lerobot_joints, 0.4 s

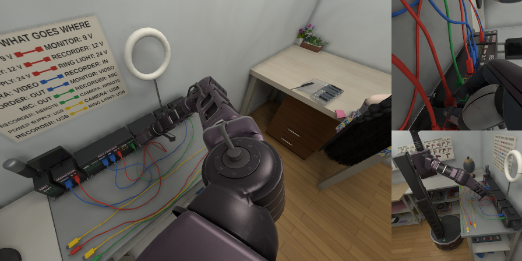R joints 65 56 -117 70 38 19 -10, 533 -303 58, 61 -12 -78, 26 96 5, 0, tips 15 36 102, 14 54 106, 6 38 53, -8 36 47, -18 35 43. Torso joints 734. Base. Head -59 52. Camera 85 -66 698, 31 -53 -79, -86 -51 0
{"j1.pos": 64.6, "j2.pos": 55.5, "j3.pos": -116.7, "j4.pos": 70.4, "j5.pos": 37.8, "j6.pos": 18.8, "j7.pos": -10.0, "grip.pos": 0, "thumb_x.pos": 14.6, "thumb_y.pos": 35.5, "thumb_z.pos": 102.3, "index_x.pos": 13.6, "index_y.pos": 53.7, "index_z.pos": 106.0, "middle_x.pos": 5.7, "middle_y.pos": 37.8, "middle_z.pos": 52.8, "ring_x.pos": -8.3, "ring_y.pos": 35.9, "ring_z.pos": 47.1, "little_x.pos": -18.4, "little_y.pos": 34.7, "little_z.pos": 42.6, "t1.pos": 733.6, "forward.pos": 0.0, "left.pos": 0.0, "turn_left.pos": 0.0, "pan.pos": -59.5, "tilt.pos": 52.0}

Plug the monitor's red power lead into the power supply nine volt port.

{"j1.pos": 64.7, "j2.pos": 54.6, "j3.pos": -117.4, "j4.pos": 67.9, "j5.pos": 37.6, "j6.pos": 20.2, "j7.pos": -8.9, "grip.pos": 0, "thumb_x.pos": 13.6, "thumb_y.pos": 62.5, "thumb_z.pos": 86.4, "index_x.pos": 21.6, "index_y.pos": 12.7, "index_z.pos": 80.0, "middle_x.pos": 5.7, "middle_y.pos": 37.9, "middle_z.pos": 53.2, "ring_x.pos": -8.4, "ring_y.pos": 36.2, "ring_z.pos": 47.5, "little_x.pos": -18.1, "little_y.pos": 34.7, "little_z.pos": 42.6, "t1.pos": 733.6, "forward.pos": 0.0, "left.pos": 0.0, "turn_left.pos": 0.0, "pan.pos": -59.4, "tilt.pos": 52.0}
